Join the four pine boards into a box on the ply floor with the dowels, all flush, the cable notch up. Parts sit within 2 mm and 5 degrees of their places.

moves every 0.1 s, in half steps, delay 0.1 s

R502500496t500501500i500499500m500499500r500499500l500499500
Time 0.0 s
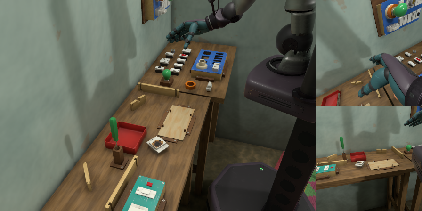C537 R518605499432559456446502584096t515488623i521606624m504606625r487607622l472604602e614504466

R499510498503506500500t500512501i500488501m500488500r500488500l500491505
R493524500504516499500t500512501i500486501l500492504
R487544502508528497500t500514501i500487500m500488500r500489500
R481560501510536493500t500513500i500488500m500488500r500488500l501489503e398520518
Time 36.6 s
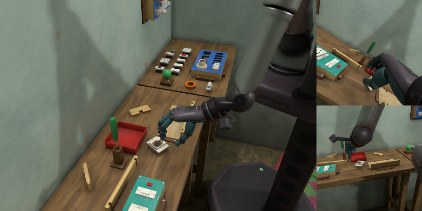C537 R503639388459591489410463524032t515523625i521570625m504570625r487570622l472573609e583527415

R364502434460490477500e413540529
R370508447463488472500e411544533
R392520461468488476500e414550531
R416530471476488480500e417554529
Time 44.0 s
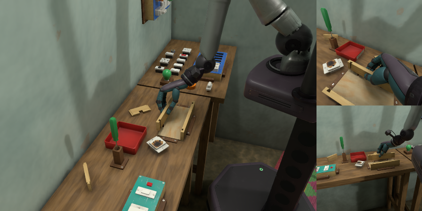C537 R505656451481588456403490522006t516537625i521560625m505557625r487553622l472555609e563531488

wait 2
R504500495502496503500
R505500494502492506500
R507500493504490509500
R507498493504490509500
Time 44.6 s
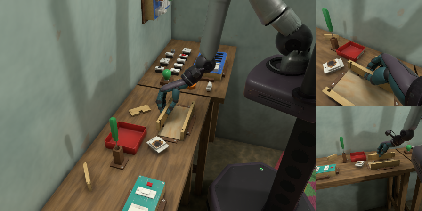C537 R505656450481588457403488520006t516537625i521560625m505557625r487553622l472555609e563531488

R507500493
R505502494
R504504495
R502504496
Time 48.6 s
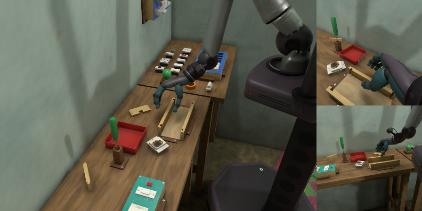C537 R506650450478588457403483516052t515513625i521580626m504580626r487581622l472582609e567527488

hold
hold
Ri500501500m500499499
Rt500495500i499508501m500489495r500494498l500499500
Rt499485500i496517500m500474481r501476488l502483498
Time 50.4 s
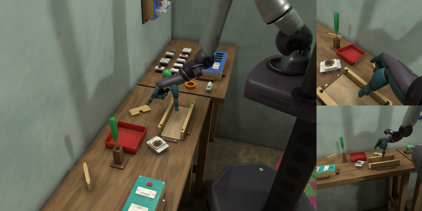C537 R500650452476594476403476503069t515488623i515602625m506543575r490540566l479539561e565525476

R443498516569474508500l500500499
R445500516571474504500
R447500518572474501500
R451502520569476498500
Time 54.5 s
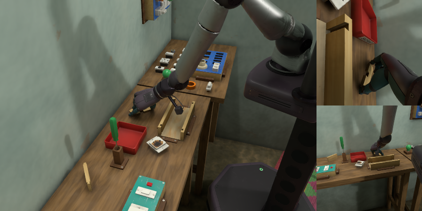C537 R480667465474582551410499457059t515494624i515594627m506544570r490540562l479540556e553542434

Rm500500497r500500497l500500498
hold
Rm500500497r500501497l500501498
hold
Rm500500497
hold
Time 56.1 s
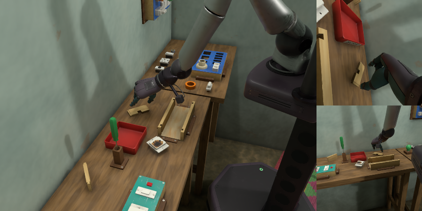C537 R480655466470587539408484464044t515505626i515586628m506544565r490542558l479541553e558532445

R502492503t500496498i500511497
Rt500502499i500506498l500500502
Rt500504500i500505498r500500501
Rt500506500
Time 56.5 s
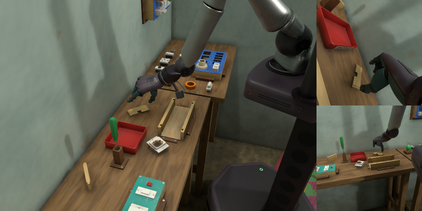C537 R480654466465589530408474471050t515503624i515593627m506544574r490540566l479539560e557531453

Rt500506500i500509498
R504500499
Rt500505500
Rt500504500
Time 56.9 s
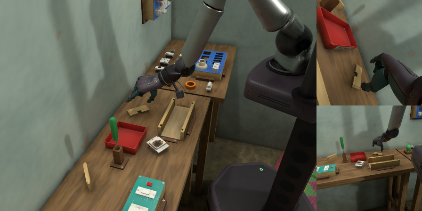C537 R480654466465589530408474471047t515510624i515601625m506544574r490540566l479539560e557531453

Rt500504500
Rt500503500
Rt500503500
Rt500503500
hold
Rt500502500
Rt500502500
Rt500501500i500496501m500500499
Ri500498500m501500500
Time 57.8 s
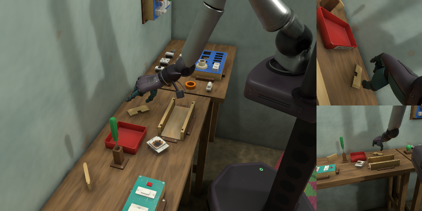C537 R480654466465589530408474471041t515516624i515601625m506544574r490540566l479539560e557531453

Rt500501500i500497500m501500500
Rm500500501
Ri500502499m499500500
Rt500501500i500504498
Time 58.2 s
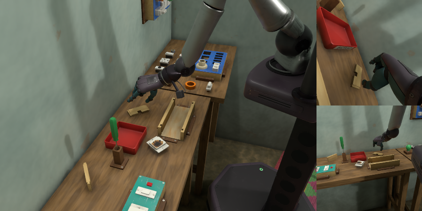C537 R480654466465589530408474471036t515518624i515593627m506544574r490540566l479539560e557531453

Rt500501500
Rt500499500i500507498
Rt500503500i500502500m500500499r500500499l500500499
Rt500502500i500504498m501500500r500501500l501500500
Rr500500501
Rt500502500i500500499m500500501r500500501
Ri500496500
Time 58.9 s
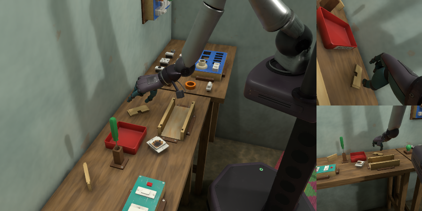C537 R480654466465589530408474471035t515520624i515596625m507544574r490540566l479539560e557531453

hold
Rt500501500i500496500
Rt500501500i500497500
Ri500496500
Rt500496500
Ri500496500
Ri500496500
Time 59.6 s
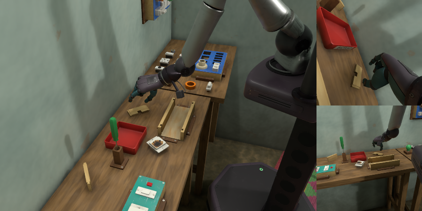C537 R480654466465589530408474471032t515519624i516588626m506544575r490540566l479539560e557531453

Rt500498500
Ri500496500
Rt500488500i499503500
R500504497506498498500t500476500i499515500
R498510494511496495500t500474499i500521498
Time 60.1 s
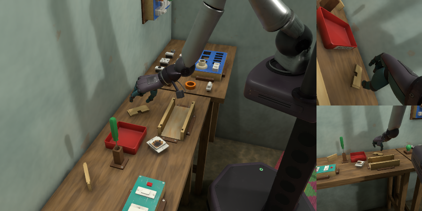C537 R480654466465589530408474471046t515506625i515591626m506544575r490540566l479539560e557531452

R495516493518492490500t500482498
R494518492522492487500
R494520492525490487500i500503499
R495522489527490486500
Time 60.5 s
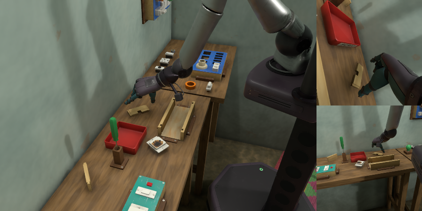C537 R479656466470587539408483465070t515488623i515604624m506544575r490540566l479539560e557533446

R495524489527490486500
R496528491525490487500
R497534492519492489500
R499538496
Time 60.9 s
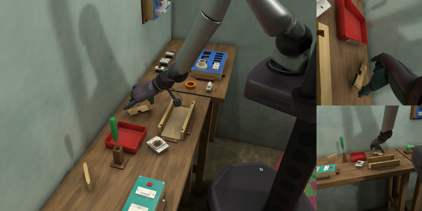C537 R478660465473583548409494459072t515488623i515605624m506544575r490540566l479539560e556536439

R500538497
R502534499
R503526498
R503520498
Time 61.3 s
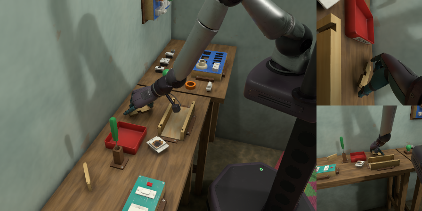C537 R477666465474582550410498457072t515488623i515605624m506544575r490540566l479539560e553542435

R503510498501500502500
R503506498
hold
hold
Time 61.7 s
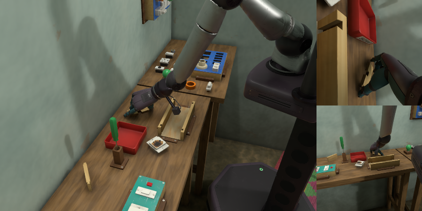C537 R477667465474582551410498457072t515488623i515605624m506544575r490540566l479539560e552543435

hold
Rt500505501i500495501
hold
Rt500508501i500495501
Rt501507501i500493501
Rt501507501
Rt502506500i500495500
Rt502503501i499500500
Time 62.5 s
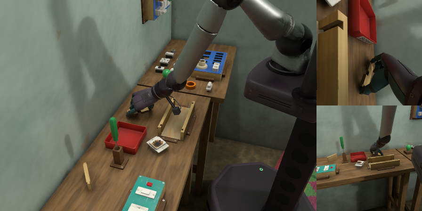C537 R477667465474582551410498457060t514495624i515596626m506544575r490540566l479539560e552543435

Rt502507502i500495501m500500499r500500499l500500499
Rt501511502i500490502m500500497r500500497l500500497
Rt502513502i501488502
Rm500500497r500500497l501500497
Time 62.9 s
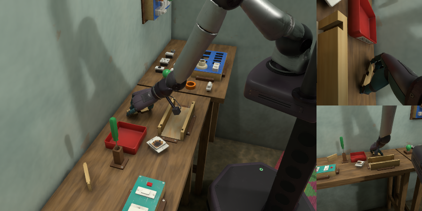C537 R477667465474582551410498457058t513496624i515594626m506544573r490540564l479539558e552543434

Rm500500497r500500497
Ri500490501m500500497r500500497l500500498
Rm500500497r500500497l500500498
hold
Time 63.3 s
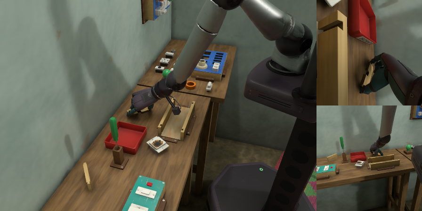C537 R477667465474582551410498457057t513496625i515594626m506544569r490540560l479539555e552543434

Rm500500497r500501497l500501498
hold
R502498499m500500497l500501498
R502496499m500500497r499501498l500501498
R503490498
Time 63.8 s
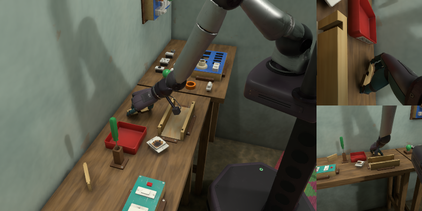C537 R477667465474582551410498457057t514497625i515594626m506544564r490541557l478541552e552543435

R503486498
R503480498t499512501m500501499r500502499
R503476498
R503470498
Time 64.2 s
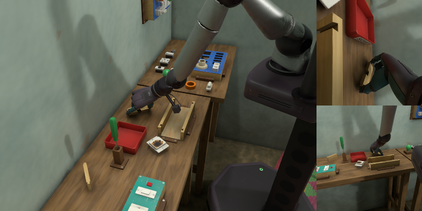C537 R477664465474582551410498457057t514497625i515595626m506545563r490543556l478541551e554541435

R503466498
R503456500498502501500
R501448502494504502500
R499456508483512507500
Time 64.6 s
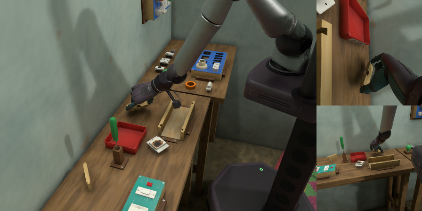C537 R477658465474582550409497458057t514497625i515595626m506545563r490543556l478541551e558536436

R498470514469520512500
R494484519458526517500
R493492522449530518500
R494496519445532519500
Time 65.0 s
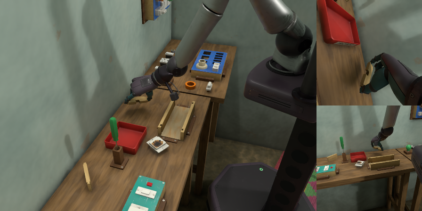C537 R476654467473589536406483472057t514497625i515595626m506545563r490543556l478541551e557532447

R495498518441532520500
R499498516439530518500
R500498514437530515500
R501498512436528513500
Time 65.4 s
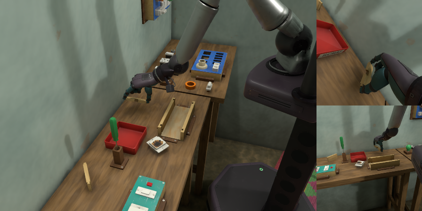C537 R475654469468594511405468497057t514497625i515595626m506545563r490543556l478541551e556532465

R501500509435526512500
R505502507435526512500
R507502507435524509500
R511502505434522507500
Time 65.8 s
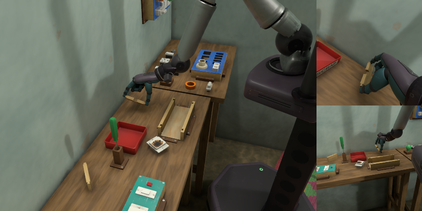C537 R475654470462591482409467524057t514497625i515595626m506545563r490543556l478541551e556536483

R511502505432522504500
R512504504432520501500
R514504502432520501500
R515504504437518500500
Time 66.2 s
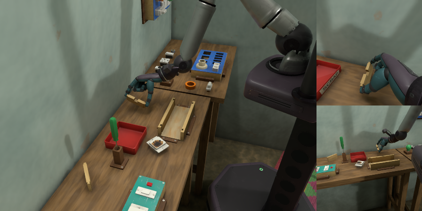C537 R476654470457578455413479545057t514497625i515595626m506545563r490543556l478541551e560542501

R515504504441516500500
R514510502450514498500t499511501i501489501
R513518501459510497500
R509524499472506498500
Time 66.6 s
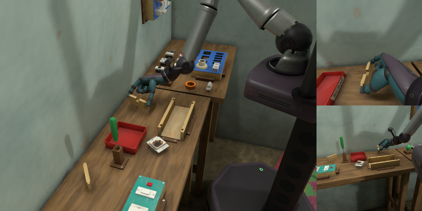C537 R478655470453563438418494557057t513497624i515594626m506545563r490543556l478541551e565551515

R508528497482504498500
R505522497
hold
R503506498
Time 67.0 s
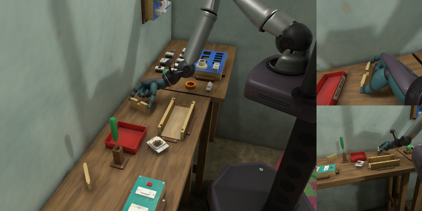C537 R479659470452558434419500558057t512497624i516594626m506545563r490543556l478541551e565557520

Rt501512501
hold
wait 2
Rt502511502
hold
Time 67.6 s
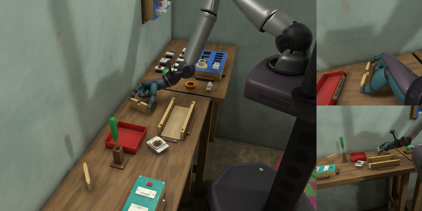C537 R479659470452558434419500558057t513497624i516595626m506545563r490543556l478541551e565557520

R501498494
hold
hold
hold
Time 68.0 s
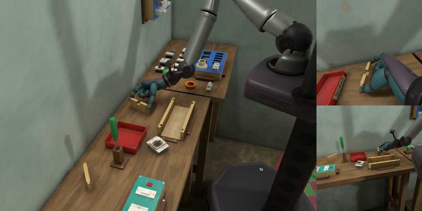C537 R479659470452558434419500558058t514497625i516594626m506545563r490543556l478541551e565557520

hold
R502510499
R502518499499500498500
R502522499
R503518498
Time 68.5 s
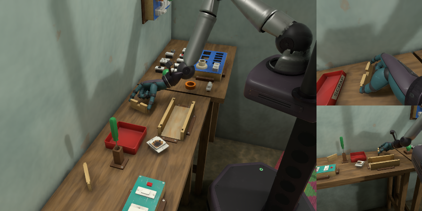C537 R479661470453558434419501558058t514497625i516594626m506545563r490543556l478541551e564559520

hold
R503506498
R502504496
hold
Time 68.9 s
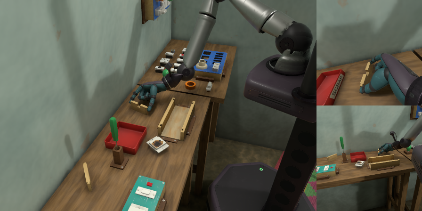C537 R479662470453558434419501558058t514497625i516594626m506545563r490543556l478541551e564560520

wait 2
R502500496t500506501i500494501
R502498496t499500500i499500500
R503496498t500498500i500502500
R503494498t500496500i500504500
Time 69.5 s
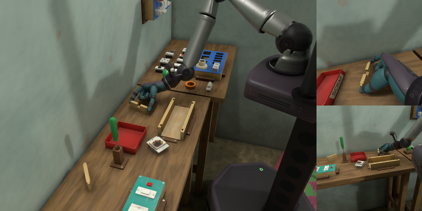C537 R479662470453558434419501558059t514496625i515596626m506545563r490543556l478541551e564560520

R503482498t501493499i501508499m500499503r500499502l500499501
R502468496i500507498m500499507r500497503l501497503
R502450496m500498507r500498506l501498505
R502438496m500500506r500499504
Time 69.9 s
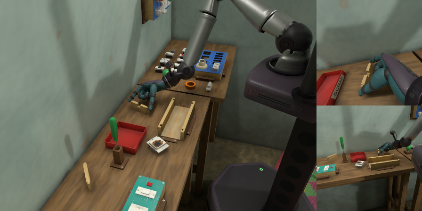C537 R479659470453558434419501558068t515489623i516602625m506544567r490541558l479539553e566556519

R502436499i500504499m500500505l500500502
R502442496r500500502l500500502
R502460496
Rt501499500m500500501r500500502
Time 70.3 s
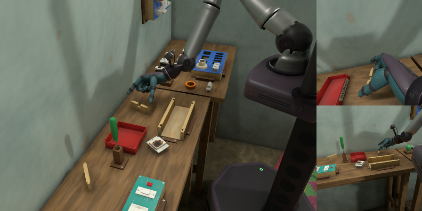C537 R479649470453558434419501558071t515489623i516605624m506543573r490540562l478539557e569548517

Rr500500502l501500502
Rr500500502
Rr500500502
hold
Rm500500501
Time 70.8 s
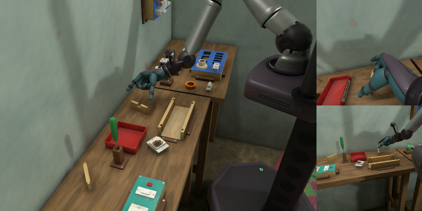C537 R479647470453558434419501558072t515488623i516606624m506543574r490540565l479539559e570547517

Ri501500500m500501512r500500503l500500502
Ri504500500m499511532r499502527l501496512
Ri505500500m498540546r497526551l499510538
Rm498559536r496559549l493542546
Rm499550516r499558527l491563529
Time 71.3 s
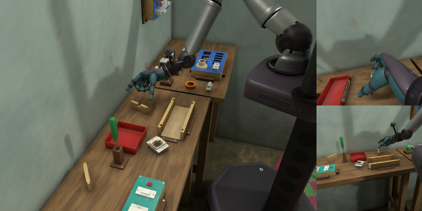C537 R479647470453558434419501558083t516488623i520605624m505567618r488552608l479540588e570547517

Rm500523501r501534506l494553505
Rm500509500r501515498l500523495
Rr500509498l501510495
R502492496498502501500t499511501i500483501m500487500r499492499l500489504
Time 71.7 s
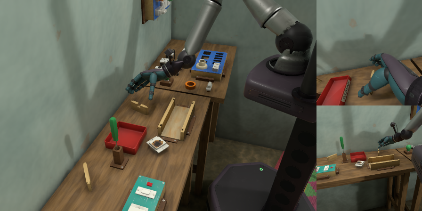C537 R479647470453558434419501558096t516488623i521606624m504605625r488602622l473599605e570547517

R504478495498510501500i500483502m500488500r500489500l500490504
R508474490498522504500t500514501i500485501m500489500r500489500l500492503
R511480485498538504500t500512500i500487500m500488500r500489500l500489501
R515490482498556504500t500512500i500489500m500488500r500489500l500486501
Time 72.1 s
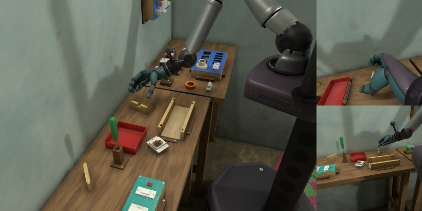C537 R479644469448557437423501564073t515502625i521587626m504592625r488592622l472590609e568543512

R516496481501570504500t500512500i500489500m500488500r500489500l500487500
R518500480504578502500t500511500i500489500m500488500r500488500l500496500
R519502479507582500500t500510500i500495500m500488500r500488500l500496500
R520504476511584495500t500509500i500496500m500495500r500494500l500497500
